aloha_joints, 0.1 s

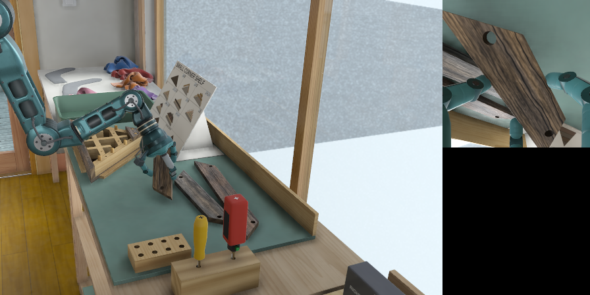R joints 6 10 107 -26 -88 -102, 516 -56 78, 36 20 -91, -18 97 14, 74, tips 0 -43 152, 43 25 152, -38 22 152. Torso joints 728. Base. Camera 99 -1331 725, 39 83 -39, 91 -41 4
[0.097, 0.172, 1.868, -0.450, -1.540, -1.788, 0.50, 0.000, -0.043, 0.152, 0.043, 0.025, 0.152, -0.038, 0.022, 0.152, 0.728, 0.000, 0.000, 0.000]

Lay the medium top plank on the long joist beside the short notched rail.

[0.081, 0.136, 1.948, -0.432, -1.614, -1.497, 0.40, 0.000, -0.033, 0.150, 0.023, 0.015, 0.148, -0.022, 0.015, 0.148, 0.728, 0.000, 0.000, 0.000]
